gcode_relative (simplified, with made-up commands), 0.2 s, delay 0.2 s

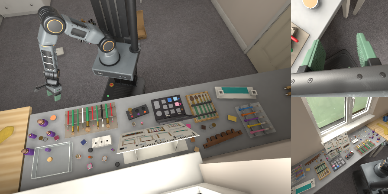R 410 -315 872, 47 -22 -85, -41 -91 1, 60. Base. Camera 744 385 1804, -43 -7 -90, -17 98 1

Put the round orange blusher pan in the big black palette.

M100 (base) 41.5 0.0 0.0
